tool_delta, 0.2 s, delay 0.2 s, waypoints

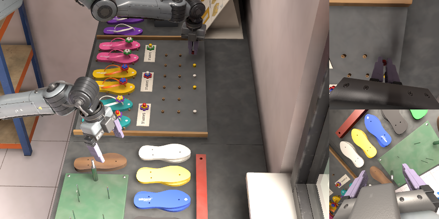R -181 1075 983, 24 97 -5, -49 8 -87, 94. L 102 1232 1665, 0 100 0, 98 0 -21, 11. Base. Camera 2080, -1 69 73, 100 1 0

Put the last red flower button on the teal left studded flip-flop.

R500501499 L434459463500500500489 B500500500
